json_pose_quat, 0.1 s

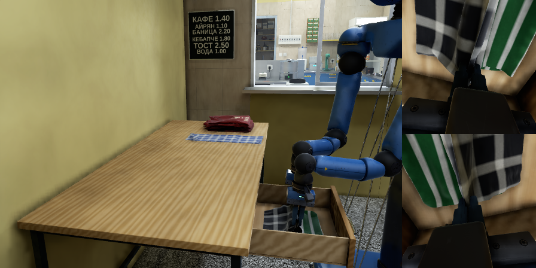R 458 12 741, 7 -6 -100, 91 -41 9, 6. L 537 188 744, 9 1 -100, -92 38 -8, 10. Base. Camera 1085 1190 1359, -18 -95 -25, -98 19 -2
{"right": {"position": [0.458, 0.012, 0.741], "rotation": [0.043, 0.841, 0.540, 0.013], "gripper": 0.006}, "left": {"position": [0.537, 0.188, 0.744], "rotation": [0.040, -0.555, 0.831, -0.023], "gripper": 0.010}, "base": [0.000, 0.000, 0.000]}

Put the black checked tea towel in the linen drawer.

{"right": {"position": [0.439, 0.019, 0.726], "rotation": [0.034, 0.841, 0.539, 0.014], "gripper": 0.004}, "left": {"position": [0.519, 0.197, 0.728], "rotation": [0.031, -0.556, 0.830, -0.017], "gripper": 0.005}, "base": [0.000, 0.000, 0.001]}
